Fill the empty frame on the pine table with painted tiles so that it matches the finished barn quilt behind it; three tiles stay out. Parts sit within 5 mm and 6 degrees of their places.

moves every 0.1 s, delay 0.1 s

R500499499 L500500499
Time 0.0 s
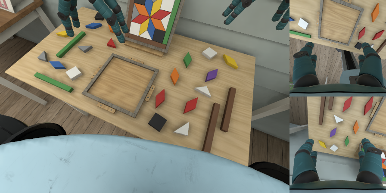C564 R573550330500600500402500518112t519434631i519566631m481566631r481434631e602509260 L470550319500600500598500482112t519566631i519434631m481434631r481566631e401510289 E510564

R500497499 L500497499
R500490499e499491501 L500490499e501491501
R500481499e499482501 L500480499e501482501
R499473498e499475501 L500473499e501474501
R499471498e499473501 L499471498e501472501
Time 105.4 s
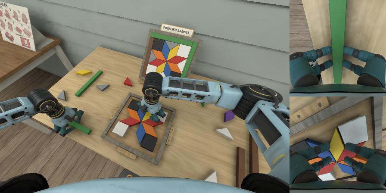C555 R509633315500600501568501427029t519477609i519522610m481522609r481478609e584575293 L413642306500600500542500591019t519517608i519482609m481483609r481518608e373558246 E500555

R559469492499500500500 L509479498500504500500
R569481491 L519479497500508500500t500496498m500507496
R576493490 L534484496500514500500
R579498490 L550489495500520500500
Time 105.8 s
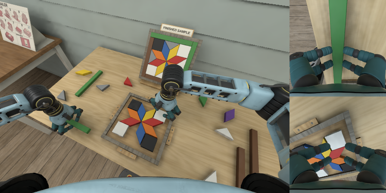C555 R527624313499600501568501427029t519477609i519522610m481522609r481478609e601570284 L416636305500600501547499588018t519517608i519483608m481483608r481517608e372558247 E500555

R580500490 L565495493500526500500
R580500490 L576497492500531500500e520539543
R582500490 L580499491500533500500
R582500489 L579499492500533500500
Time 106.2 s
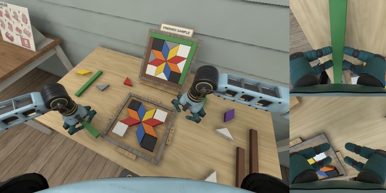C555 R551624310499600500568501427029t519477609i519522610m481522609r481478609e618564265 L436634303500600500570500571018t519517608i519483608m481483608r481517608e377569258 E500555

R577499490 L576499491500532500500
R567498491 L574499491500530500500
R550498493 L572499492500529500500
R533499495 L571499492500529500500
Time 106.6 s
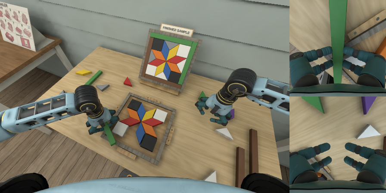C555 R575624307499600500568501427029t519477609i519522610m481522609r481478609e624556247 L460634301500600500590500543018t519517608i519483608m481483608r481517608e391582274 E500555

R518500497 L570499493501529499500
R509500498 L570500492501530499500
L571500492501530499500
L572500491500530499500
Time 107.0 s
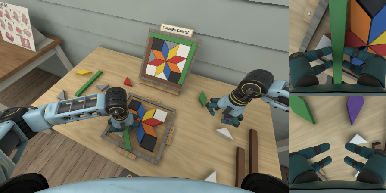C555 R582624306499600500568500427029t519477609i519522610m481522609r481478609e625555244 L483634298499600500599501511018t519517608i519483608m481483608r481517608e411588286 E500555

L574500491500531499500
R499500499 L573501492500531499500
L567501492500528499500
L557502493501524499500
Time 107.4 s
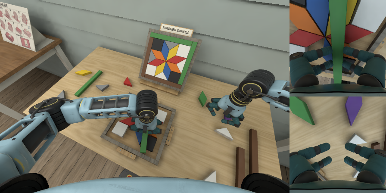C555 R582624306500600500568500427029t519477609i519522610m481522609r481478609e625555244 L506634295499600500597501477018t519517608i519483608m481483608r481517608e433588293 E500555

L541501495501517499500
L527501497501512498500
L514501498
hold
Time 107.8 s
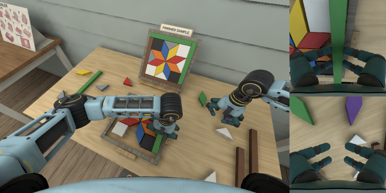C555 R581624306500600500568500427029t519477609i519522610m481522609r481478609e625555244 L520635294499600500591501458018t519517608i519483608m481483608r481517608e444586294 E500555

L502500499500501499500
hold
L500500499
hold
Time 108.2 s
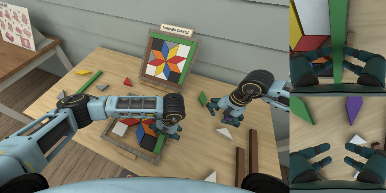C555 R582624306500600500568500427029t519477609i519522610m481522609r481478609e625555244 L521635294500600500590500457018t519517608i519483608m481483608r481517608e445586294 E500555

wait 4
R498499499 L498500499
L497500499
R497499499
hold
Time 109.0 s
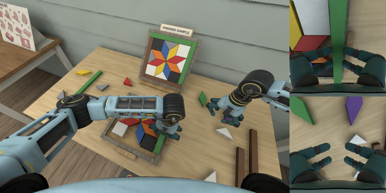C555 R581624306500600500568500427029t519477609i519522610m481522609r481478609e625555244 L521636294500600500590500457018t519517608i519483608m481483608r481517608e444586294 E500555

hold
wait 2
L499501500
L499503501
L499504501
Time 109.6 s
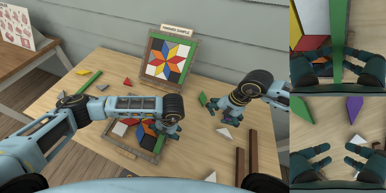C555 R581624306500600500568500427029t519477609i519522610m481522609r481478609e625555244 L521636294500600500590500457018t519517608i519483608m481483608r481517608e444586294 E500555

L499505500
L498505500
L497505500
L496503500
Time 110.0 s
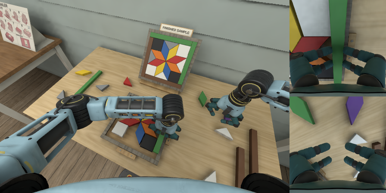C555 R581624306500600500568500427029t519477609i519522610m481522609r481478609e625555244 L520638294500600500590500457018t519517608i519483608m481483608r481517608e444587294 E500555

L495502501
L495503501
L496505500
L498505499
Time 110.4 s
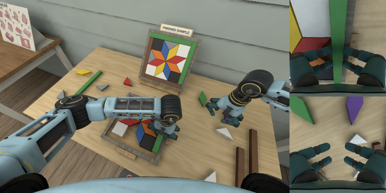C555 R581624306500600500568500427029t519477609i519522610m481522609r481478609e625555244 L519639295500600500590500457018t519517608i519483608m481483608r481517608e442587294 E500555

hold
L500501499
hold
hold
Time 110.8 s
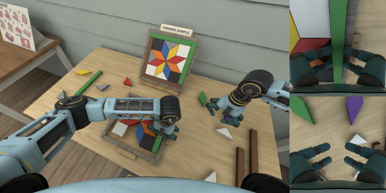C555 R581624306500600500568500427029t519477609i519522610m481522609r481478609e625555244 L519640295500600500590500457018t519517608i519483608m481483608r481517608e443587294 E500555

hold
Lt500498499i500504497m500504497r500496498
Lt500499500i500501500m500501500r500499500
L499498499t500502500i500498500m500498500r500502500
L499496499t500503500i500498500m500498500r500503500
L499491499
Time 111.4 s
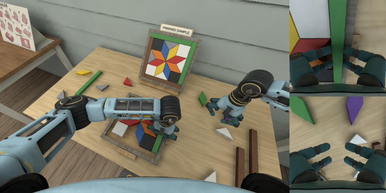C555 R581624306500600500568500427029t519477609i519522610m481522609r481478609e625555244 L519640295500600500590500457022t519519609i519481609m481481609r481519609e443587294 E500555

L498486500500499500500
L492482502500496500500i500499500m500499500
L483481507500491500500
L469481513500484500500m500499500e474499500
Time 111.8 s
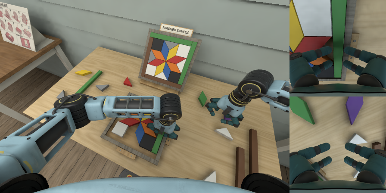C555 R581624306499600500568500427029t519477609i519522610m481522609r481478609e625555244 L518636295500600500591500459024t519521609i519480609m481480609r481521609e441586295 E500555

L455483519500477501500i500499500
L440488526500469501500
L428494531500462501500
L420498535500458500500
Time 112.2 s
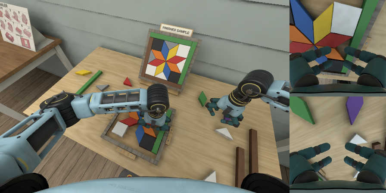C555 R581624306499600500568500427029t519477609i519522610m481522609r481478609e625555244 L504631302500600500599500484025t519521609i519479609m481479609r481521609e426586293 E500555

L416499536500456500500
L415499537500455501500
L414500537499455501500
L414500538500455501500
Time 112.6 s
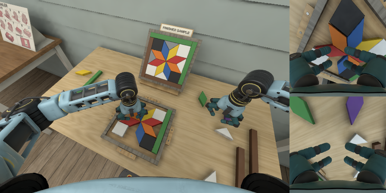C555 R581624306499600500568500427029t519477609i519522610m481522609r481478609e625555244 L479630314501600500595499532025t519521609i519479609m481479609r481521609e405583286 E500555

L413500538500455501500
L413499538500455501500
L414499537500455501500
L414499537500455501500
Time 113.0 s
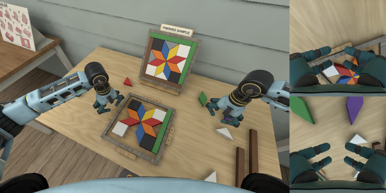C555 R581624306499600500568500427029t519477609i519522610m481522609r481478609e625555244 L452630327501600500568500573025t519521609i519479609m481479609r481521609e392578277 E500555

L415499537501455501500
L414499537501455501500
L415499537501455501500
L417499536501456501500
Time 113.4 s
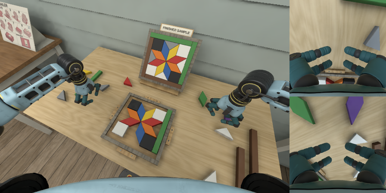C555 R581624306500600500568500427029t519477609i519522610m481522609r481478609e625555244 L425630340501600499524501597025t519521609i519479609m481479609r481521609e387575273 E500555

L421499534501458501500
L428500531501462501500
L436499528501466501500
L448499522501472501500
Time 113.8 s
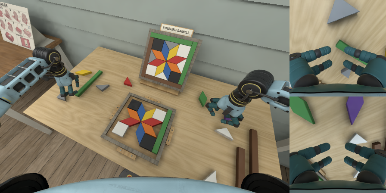C555 R581624306500600500568500427029t519477609i519522610m481522609r481478609e625555244 L400630351501600499478501598025t519521609i519479609m481479609r481521609e389573276 E500555

L460497517501478502500
L474498511501485502500
L484499507501491502500
L492500504
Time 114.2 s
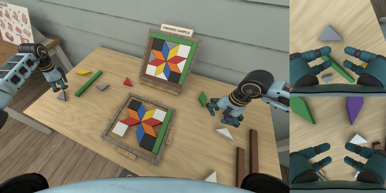C555 R581624305500600500568500427029t519477609i519522610m481522609r481478609e625555244 L387630357501600500456500590025t519521609i519479609m481479609r481521609e392571281 E500555

L496500502500498501500
hold
hold
L500500499
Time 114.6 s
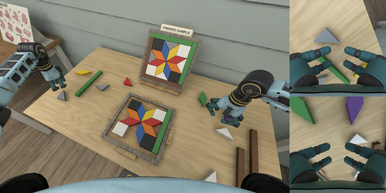C555 R581624305500600500568500427029t519477609i519522610m481522609r481478609e625555244 L385630358500600500453500588025t519521609i519479609m481479609r481521609e393571282 E500555

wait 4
L501500499
L502500498
hold
L501499498
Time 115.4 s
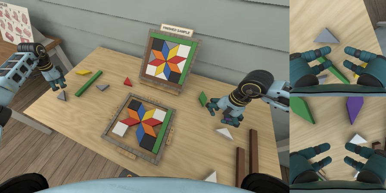C555 R581624305500600500568500427029t519477609i519522610m481522609r481478609e625555244 L386630358499600500453500588025t519521609i519479609m481479609r481521609e393571281 E500555

hold
hold
B499503496
B498513486
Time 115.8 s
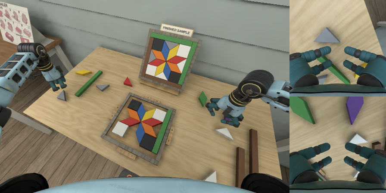C555 R581624305500600500568500427029t519477609i519522610m481522609r481478609e625555244 L386630358499600500453500588025t519521609i519479609m481479609r481521609e392571281 E500555

B496526471
B495539456
B494550444
B494558436
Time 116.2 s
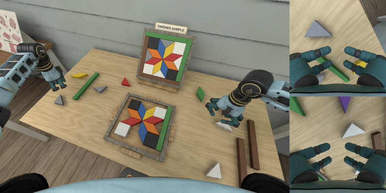C555 R581624305499600500568500427029t519477609i519522610m481522609r481478609e624555244 L385630358499600500453500588025t519521609i519479609m481479609r481521609e392571281 E500555

B494561431
B494561431
B494557435
B494551443
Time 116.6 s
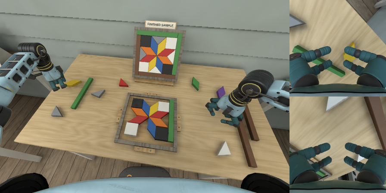C555 R582624306500600500568500427029t519477609i519522610m481522609r481478609e626555244 L386630358500600500453500588025t519521609i519479609m481479609r481521609e393571282 E500555

B495541455
B496528469
B498513484
hold
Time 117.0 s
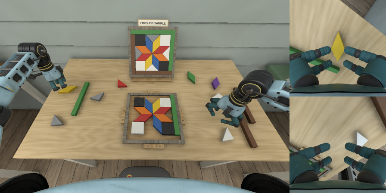C555 R582623306500600500568500427029t519477609i519522610m481522609r481478609e627555244 L387631358500600500453500588025t519521609i519479609m481479609r481521609e395571282 E500555

hold
hold
hold
hold
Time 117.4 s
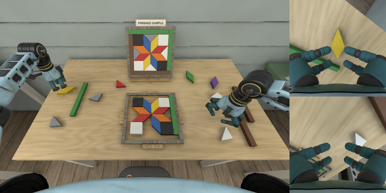C555 R581624305499600500568500427029t519477609i519522610m481522609r481478609e625555244 L386630358499600500453500588025t519521609i519479609m481479609r481521609e392571281 E500555

hold
hold
hold
L500504499t500503500i500498500m500497500r500503500
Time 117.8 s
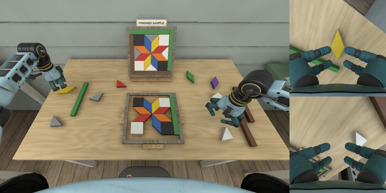C555 R581624305500600500568500427029t519477609i519522610m481522609r481478609e625555244 L386630358499600500453500588025t519521609i519479609m481479609r481521609e393571281 E500555

L500510499
L500515499i500498500
L500516499
L500516499
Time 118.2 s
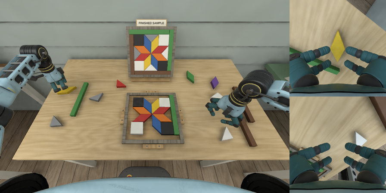C555 R581624305500600500568500427029t519477609i519522610m481522609r481478609e625555244 L386634358500600500453500588030t519523609i519477609m481477609r481524609e394573282 E500555

L500516498
L500515499
L500513499
L500510499
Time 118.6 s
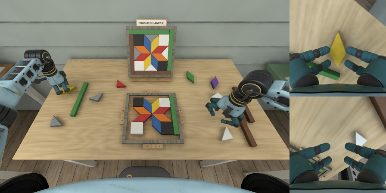C555 R581624305500600500568500427029t519477609i519522610m481522609r481478609e625555244 L386639358500600500453500588031t519524609i519477609m481476609r481524609e395574282 E500555

L500507499
hold
hold
hold
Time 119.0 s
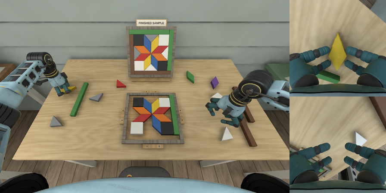C555 R581624305500600500568500427029t519477609i519522610m481522609r481478609e625555244 L386641358500600500453500588031t519524609i519477609m481476609r481524609e396575283 E500555

hold
R504502502500498500500t500498500i500502499m500502500r500498500 L500500499501501499500t500495500i500505500m500505500r500495500
R510505505501496500500
R518508510501492500500i500502500 Li500505500m500505500
R526509514501489500500 Lt500495500i500505500m500505500r500496500
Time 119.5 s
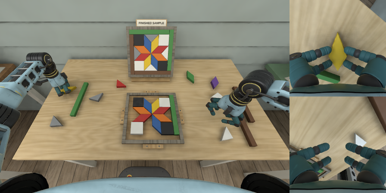C555 R584625307500600500571500430032t519476609i519524609m481524609r481476609e625555244 L386641358500600500454500589022t519519609i519481609m481480609r481520609e395575282 E500555

R535509519500486499500 Li500505500m500499500r500501500
R542509524500483499500 Lt500501500i500501500m500501500r500499500
R545508526500481499500 L500499498t500499499i500503498m500504498r500497499
R547508528501480500500 L500497498t500498498i500504497m500506497r500495498
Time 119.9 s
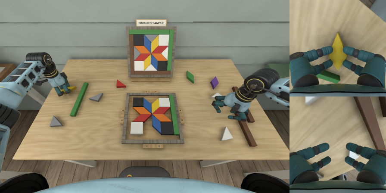C555 R596628314500600499582500443033t519475609i519524609m481524609r481476609e625556245 L386641358500600500454500589019t519518609i519483609m481481609r481519609e395575282 E500555

R548507528501479500500 L500493498m500504497
R549506528501479500500 L500489498t500497498i500504497m500505497r500495497
R549504527501479499500 L504485497500502500500i500505497r500494497
R548503527501480499500 L509481495500505500500t500496498m500506497
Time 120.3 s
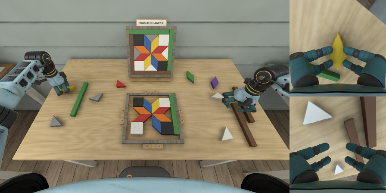C555 R612631323499600499593501464033t519475609i519524609m481524609r481476609e624558249 L386638358500600501454500589019t519518609i519483609m481482609r481519609e394574281 E500555

R547504527501480499500 L518479491500510500500
R545505526501481499500 L526479487500516500500i500506496m500507496r500493496
R540508523501483499500 L538485481500523500500t500496497
R533510519501485499500 L548491476500529500500
